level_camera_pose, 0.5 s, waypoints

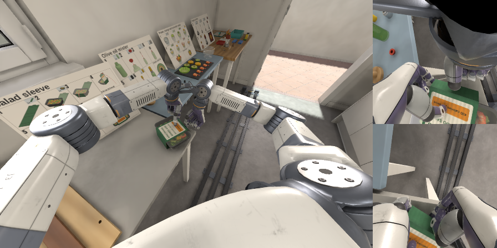R -4 499 408, -63 64 -45, 52 77 37, 0, tips 21 44 80, 17 51 125, 6 44 74, -10 40 66, -22 39 59. L -49 470 426, -6 90 -44, -13 -45 -89, 33, tips 15 -14 124, 15 -80 126, 7 -43 74, -10 -40 66, -21 -39 59. Base. Camera 1305, 0 76 65, 100 0 0
R499625352437564455552577537000t500500500i500500500m500500500r500500500l500500500 L488618357494590456487455411033t500500500i500500500m500500500r500500500l500500500 B500500500

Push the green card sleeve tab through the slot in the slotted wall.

R498624351430550449540587529000i500495499 L488619356494590457487456411017t502495500i501501500
